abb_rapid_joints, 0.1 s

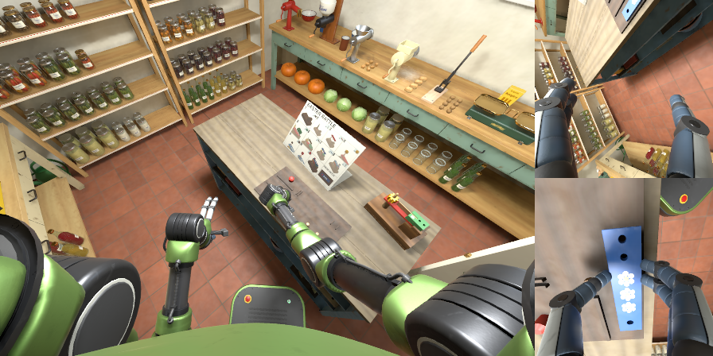R joints -30 19 52 -43 -67 -87, 539 -39 26, 0 0 -100, -68 74 0, 38, tips 0 -26 145, 12 30 147, -12 30 147. L joints 0 -29 140 0 -107 0, 370 222 270, 69 0 -72, -72 0 -69, 126, tips 0 75 145, 12 -74 147, -12 -74 147. Torso joints 815. Base. Camera 102 5 987, 54 3 -84, 6 -100 0
T_ROB_R: MoveAbsJ [-29.7,19.3,51.8,-42.9,-67.5,-87.0], vmax, fine, tool0;
T_ROB_R: g_MoveTo 38.4;
T_ROB_R: Set_thumb [0.0,-25.5,144.7];
T_ROB_R: Set_index [11.5,29.9,146.7];
T_ROB_R: Set_middle [-11.5,30.0,146.5];
T_ROB_L: MoveAbsJ [0.0,-28.9,140.3,-0.1,-107.4,0.0], vmax, fine, tool0;
T_ROB_L: g_MoveTo 126.1;
T_ROB_L: Set_thumb [0.0,75.2,145.4];
T_ROB_L: Set_index [11.5,-74.0,146.6];
T_ROB_L: Set_middle [-11.5,-74.0,146.6];
Set_torso [815.1];
Set_base [0.0,0.0,0.0];

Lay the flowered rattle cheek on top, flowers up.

T_ROB_R: MoveAbsJ [-29.6,18.9,52.9,-42.8,-67.8,-87.5], vmax, fine, tool0;
T_ROB_R: g_MoveTo 23.4;
T_ROB_R: Set_thumb [0.0,-8.0,138.8];
T_ROB_R: Set_index [11.5,12.9,142.7];
T_ROB_R: Set_middle [-11.5,13.0,142.5];
T_ROB_L: Set_index [11.5,-74.1,146.5];
T_ROB_L: Set_middle [-11.5,-74.1,146.5];
Set_base [0.0,-0.1,0.0];
